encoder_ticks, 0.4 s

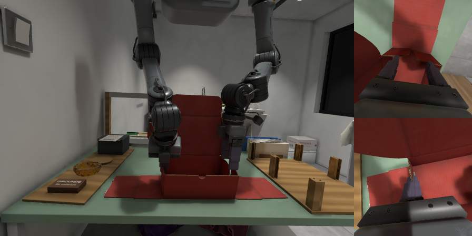R joints -2 -6 -11 60 -1 -89 14, 242 -125 859, -50 1 -86, 2 100 0, 2. L joints -3 12 -37 82 -33 -72 -23, 273 84 898, -6 0 -100, 100 -3 -6, 72. Torso joints 742. Base. Camera 833 -132 1100, -99 7 -12, 7 100 4
2028,1977,1928,2731,2040,1034,2208,2,2008,2186,1632,2981,1673,1229,1790,72,742,0,0,2048

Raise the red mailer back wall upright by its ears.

2020,1979,1926,2737,2041,1050,2210,0,2028,2224,1525,2976,1770,1283,1803,72,741,0,0,2048
